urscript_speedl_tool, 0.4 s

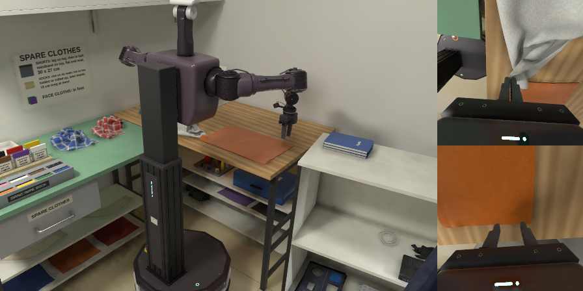R 373 781 1763, -4 100 -4, 65 6 76, 44. L -142 787 1867, 22 97 3, 58 -16 80, 3. Base. Camera 1661, 1 43 90, 100 -2 0

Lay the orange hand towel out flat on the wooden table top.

speedl(in_tool([0.000, 0.000, 0.000, 0.00, 0.00, 0.00]), a=5) # right
rq_move(153) # right
speedl(in_tool([-0.002, -0.059, 0.066, -0.17, -0.09, 0.23]), a=5) # left
rq_move(255) # left
set_base([0.000, 0.000, 0.000])
